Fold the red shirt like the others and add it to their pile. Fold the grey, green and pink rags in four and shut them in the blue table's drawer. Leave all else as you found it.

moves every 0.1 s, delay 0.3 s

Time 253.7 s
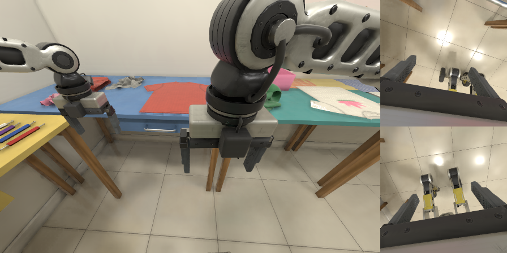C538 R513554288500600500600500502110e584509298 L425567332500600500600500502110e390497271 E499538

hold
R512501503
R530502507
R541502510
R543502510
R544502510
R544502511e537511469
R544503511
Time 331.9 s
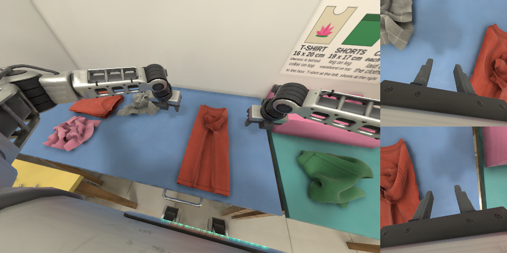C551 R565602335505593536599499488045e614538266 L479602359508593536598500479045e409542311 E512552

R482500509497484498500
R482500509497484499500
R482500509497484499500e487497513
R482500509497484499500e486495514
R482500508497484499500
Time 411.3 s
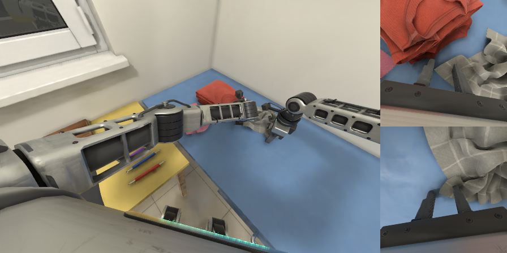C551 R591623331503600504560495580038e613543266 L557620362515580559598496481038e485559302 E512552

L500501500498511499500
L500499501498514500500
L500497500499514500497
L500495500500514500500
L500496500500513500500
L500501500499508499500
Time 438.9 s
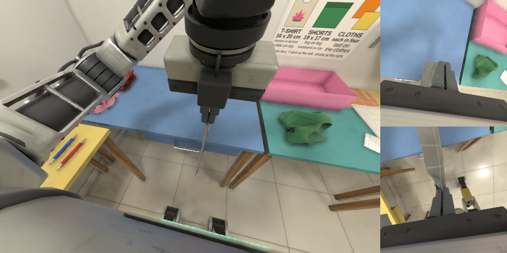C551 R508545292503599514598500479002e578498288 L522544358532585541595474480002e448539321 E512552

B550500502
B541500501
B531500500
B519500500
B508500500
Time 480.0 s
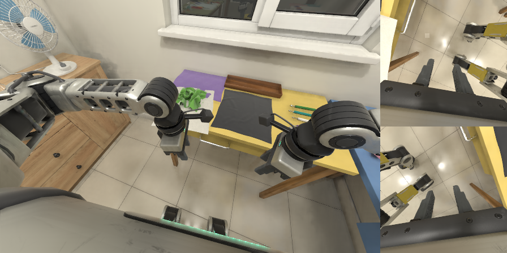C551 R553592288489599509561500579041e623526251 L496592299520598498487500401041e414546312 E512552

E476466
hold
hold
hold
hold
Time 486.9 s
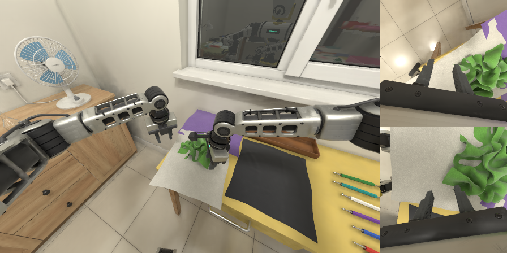C541 R520612323491599506490494599044e589536294 L472604347497599511593499537041e413554302 E505542

R499535500
R500528500
R500513500500500500494
R500503502
R499501503500500500493
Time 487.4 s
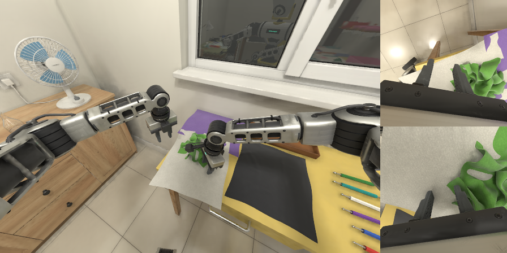C541 R517624323493600503470495595044e583541296 L471605350496600507584500553041e416554303 E505542

R498501504
R498501504500500500492
R498501505
R498500505500500500493
R499500505
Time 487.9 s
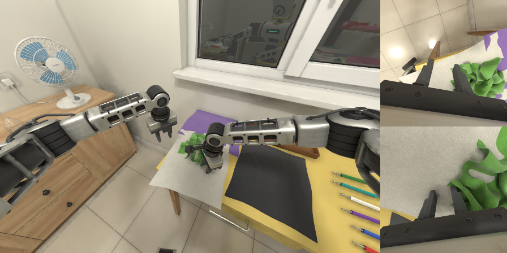C541 R517626325494600503470495595023e582543296 L471605350496600508585500553041e415554303 E505542

R499501504
hold
hold
hold
R501500498500501500509
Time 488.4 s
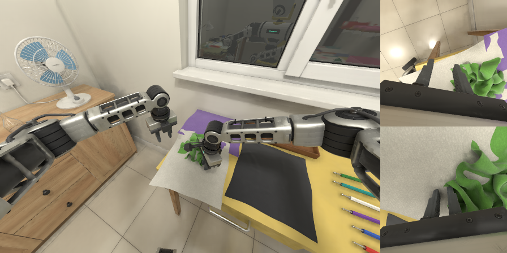C541 R516626327494600503470495595016e580543297 L471605350496600508585500553041e416554303 E505542

R502500496500501499519
R503500495500500498500
R503499495500500498509
R503499495500500499500
R502499496500500499500
R501502497
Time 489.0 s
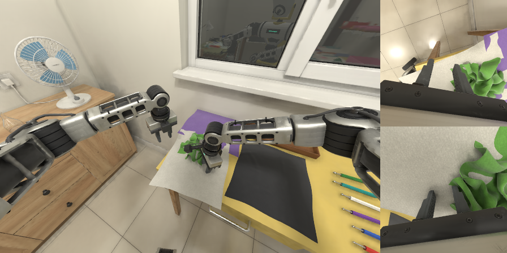C541 R517626325496600503470496595044e581543296 L471605350496600508585500553041e416554303 E505542

R500504499
hold
R500503500
hold
R500503500500500500500
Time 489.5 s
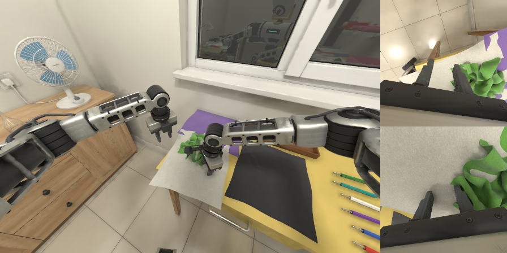C541 R518626324497600503470496595044e581543296 L471605350496600508585500553041e416554303 E505542

R500503500500500500493
R500503502
R499503504501500500489
R498502506
R498502505500500501493
R499502504
R499502503500500500493
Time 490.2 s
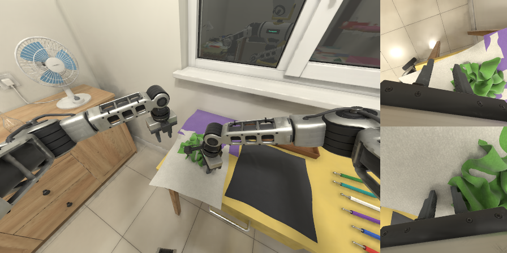C541 R518626324498600503470496595030e580543297 L471605350496600508585500553041e416554303 E505542

R499502504
R499502504
hold
hold
hold
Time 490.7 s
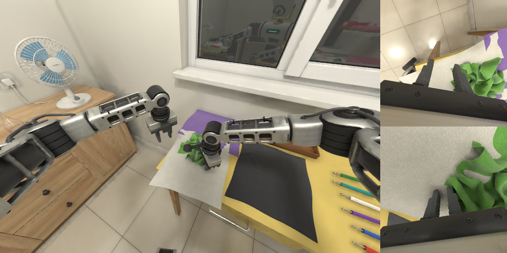C541 R517626327497600503470496595016e579543297 L471605350496600508585500553041e416554303 E505542

R499502503499500500492
R498502505499500500492
R498502503500500500495
R500501502500500500500
R501494499498500500500
R501487498496500499500
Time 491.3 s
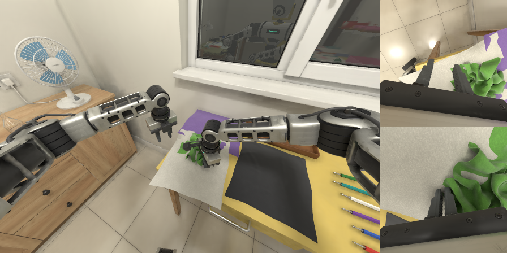C541 R517626328497600503470497595006e578543297 L471605350496600508585500553041e416554303 E505542

R500482497496499499500
R500482497496500499500
R501489498
R501497500499500499500
R500500500
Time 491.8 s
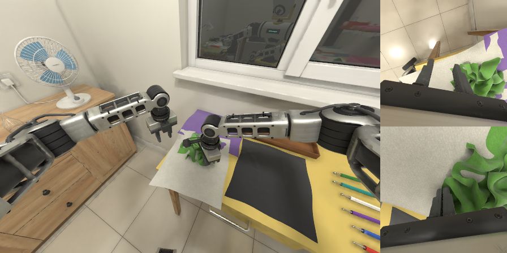C541 R517621327498600498470501595002e578541298 L471605350496600508585500553041e416554303 E505542

hold
R501499499500501501500 L501501500500500500503
R506494495500505504500e514493496 L506504498499500500500
R512489490500509507500e528492490 L510507497498500499500
R516487488500511508500 L512509496498500499500
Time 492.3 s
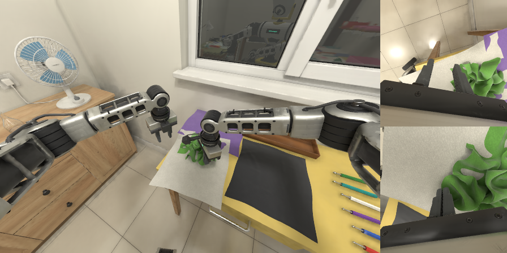C541 R517618327500600496470503595002e578540298 L471605350496600508585500553041e416554303 E505542

R515487488500511508500 L512509496498500499500
R511490492500509506500 L514511496499500498500
R509494497500506503500 L515512496e507504501
R508497499499505501500 L515513497500500498500
R507497499499506501500 L515513497499500498500
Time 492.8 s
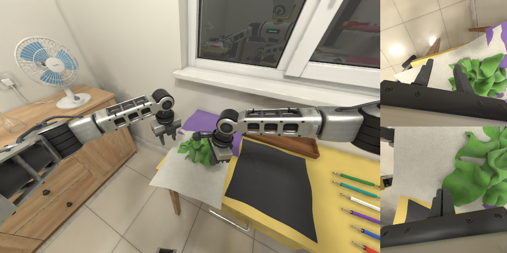C541 R522613323489599498484500599002e592537292 L475608348497600505585500553044e419556304 E505542

R507496499500506501500 L515513496499500498500
R507496499500505501500 L514512496500500498500
R505498499500503501500 L508508498
L503503499500500499500
hold
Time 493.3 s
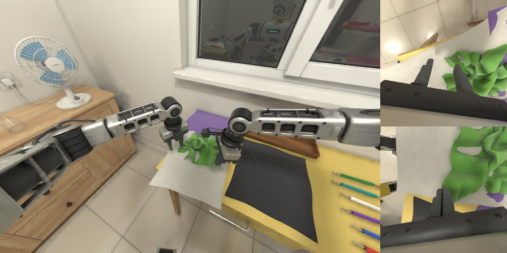C541 R527610321484599499497500600002e598536288 L484615346500600503585498553044e424560304 E505542

hold
L497507495500501500506
L494515489500503500511
L493518486500504500500
L493517487500503500500
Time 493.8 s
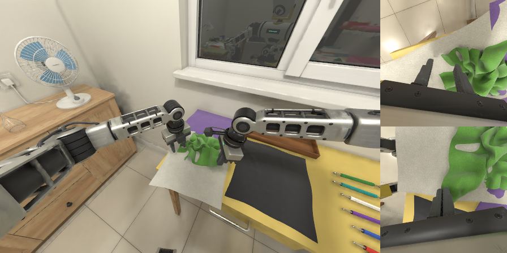C541 R529609320483598500499500600002e599536287 L487617345502600503584496553044e425561304 E505542

L496513493500502500500
L499508498500501500490
L502503501
L504502502500500500481
L506501503
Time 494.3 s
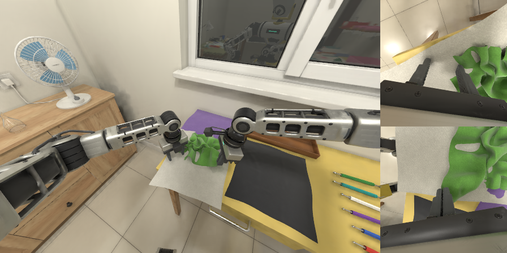C541 R529609320483598500499500600002e599536287 L484625340502600503587496549055e421565300 E505542

L506501503500500500490
L506501503
L505501503500500500490
L505501503
L504501503500500500492
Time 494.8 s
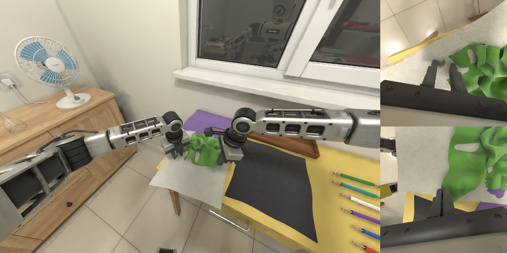C541 R529610320483598500499500600002e599536287 L485626341502600503587497549025e423565301 E505542

L505501503500500500492
L505501503500500500495
L504501502
L501500501500499500500
L499490500500496501500
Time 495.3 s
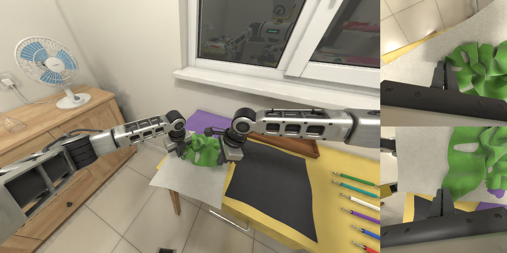C541 R529609320483598500499500600002e599536287 L488626342502600503587497549004e426565302 E505542

L497480499499492502500e497490504
R500499500 L497474499499491502500
L497476498499492502500
L498485499499494501500
hold
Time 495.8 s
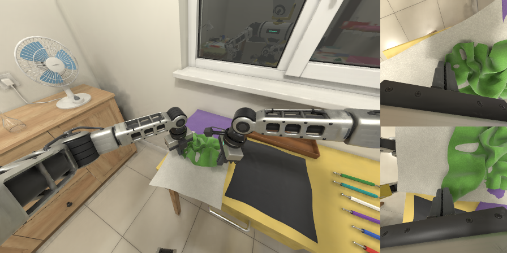C541 R529609320483598500499500600002e599536287 L488621342501600503584498554002e427563303 E505542

hold
hold
R503492501500502499500 L500488501500499500500
R506483501500504499500 L500476503499498500500
R507479501500505499500 L500471505499498499500
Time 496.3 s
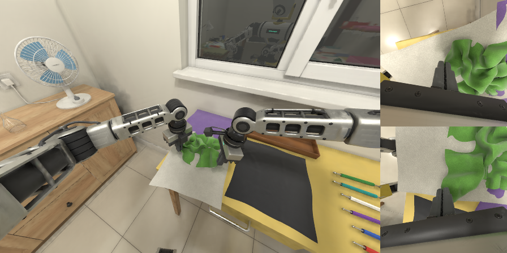C541 R529609320483598500499500600002e599536287 L488615342499600502579500561002e426561304 E505542

R508480501500505498500 L500471504499498499500
R508480502500505498500e504487498 L500471504499498500500
R507479502500504499500e504486497 L500471504500498500500e502492503
R505473500502504499500e505484495 L500468502502497498500e496485504
R503465499505505499500 L499465500503497496500
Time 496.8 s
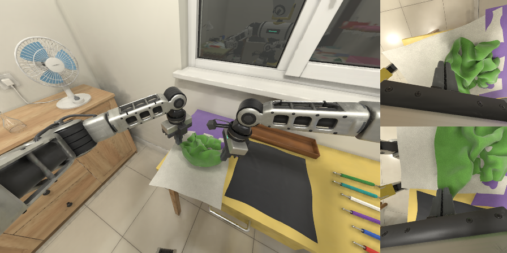C541 R531601321485599501506500600002e601532286 L488603343500600500578500563002e426556306 E505542

R502462498506505499500 L498462500504497496500
R502463497505504499500 L498462499504497496500e490481502
R502463498505504499500 L499463499504497495500e489476502
R501462498506505499500 L499462499504497495500e490477501
R499461495506504499500 L497461497504497496500e489474500
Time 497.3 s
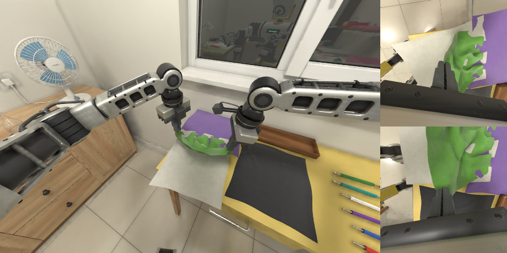C541 R534587321487599507514494599002e605523283 L487587344504600504575495566002e424549308 E505542

R498461494505503499500 L496461495503497496500e489474499
R497461493505503498500 L496461494503498496500e489471498
R497461493505503498500e497489499 L496461493504498496500e490473497
R497460493505503499500e496478494 L496460493504498497500e491475496
R497463494504503499500 L496463494503498497500e492475495
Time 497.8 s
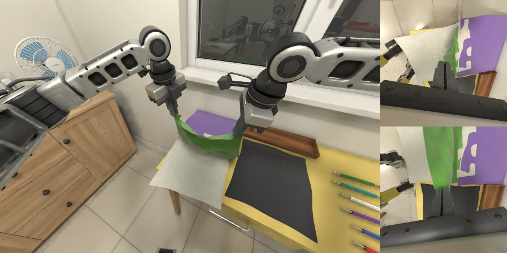C541 R534564319490597520522483596002e606513279 L486564343512598512569483570002e418535308 E505542

R498477496503502499500 L497477496502498498500e494483496
R499493499 Le497493498
hold
hold
hold
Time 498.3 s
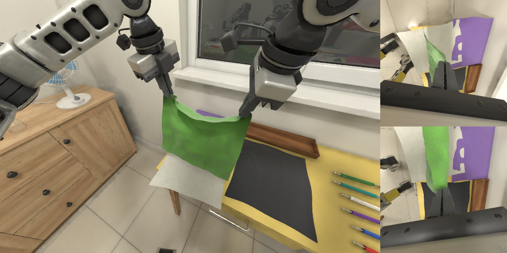C541 R533545315494596528526474593002e604502277 L484545340517597519565474571002e413522306 E505542

hold
hold
hold
hold
hold
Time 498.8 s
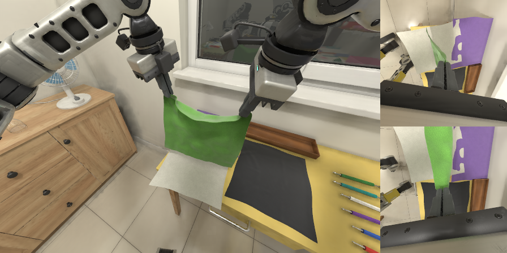C541 R533545315494596528526474593002e604502277 L484545340517597519565474571002e413522306 E505542

hold
hold
hold
hold
hold
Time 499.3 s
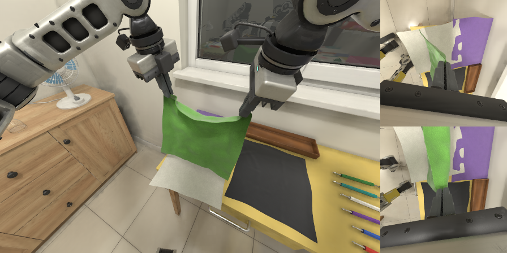C541 R533545315494596528526474593002e604503277 L484545340517597519565474571002e413522306 E505542

hold
hold
R494500496499507501500 L501500504501504501500
R488501492497513501500 L502501508502508503500
R485502491496515501500 L501501509502509504500
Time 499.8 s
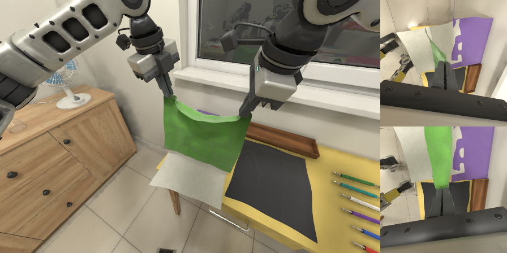C541 R533545315494596528526474593002e604503277 L484545340517597519565474571002e413522306 E505542

R485501491496516501500 L501501508502508504500
R485501491496516501500 L502502508502508503500
R485501491496515501500 L502502508502509503500
R485502491495515501500 L501502509502509504500
R485501491495515501500 L501501509503509504500
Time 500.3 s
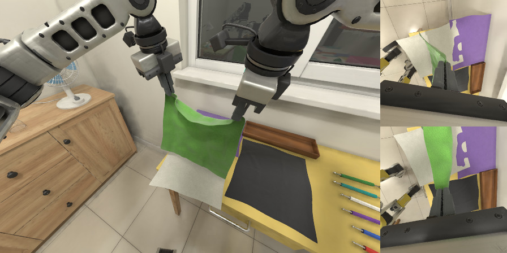C541 R527546312498597524546479586002e598499280 L485545343515597520575476562002e416521307 E505542

R485501490496515501500 L502501508503509504500
R485501490496516501500 L502501508502509504500
R485501491496516502500e484492503 L502501508502508504500
R485502491496515502500 L501501509502508503500
R483502493497515502500 L503501506503509502500
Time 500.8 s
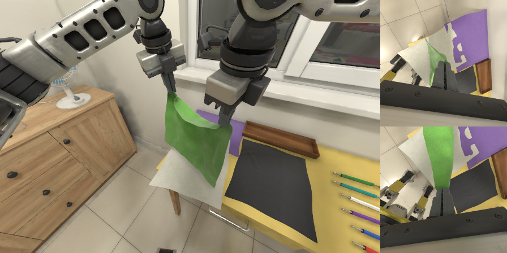C541 R518546307502599516569487571002e588496285 L485546348511597522586479547002e419521308 E505542

R482502495497515503500 L505501503503510501500
R481502496497515504500 L505502502503511501500
R481502496497515504500 L505502502503510500500
R481502496498515503500 L505502502503510500500
R481502496498515503500 L505502502503510500500
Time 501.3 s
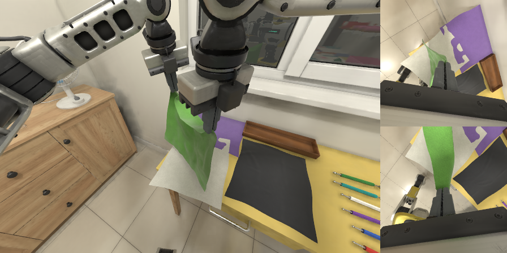C541 R510547303502600509587494548002e580492287 L487547351510597524593482532002e421521309 E505542

R480501497498515504500 L505502501503510501500
R481501497497515504500e486495500 L505502501503510501500
R481502496497515504500 L505502502503510500500
R481502496498515504500 L505502502503510500500
R481502496498515503500 L505501502503510500500e498498499
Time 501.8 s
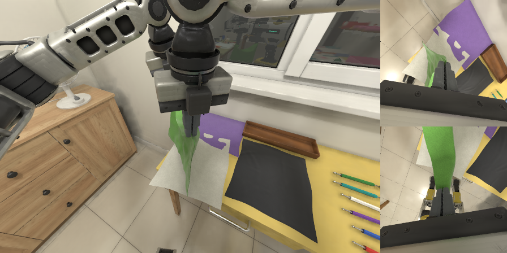C541 R500548301498600505597501524002e572491289 L490548352514595527597482514002e421522309 E505542

R482501497498514503500 L505501502503510500500
R489501498498509502500 L503501501502506500500
L501501500
R500500500
hold
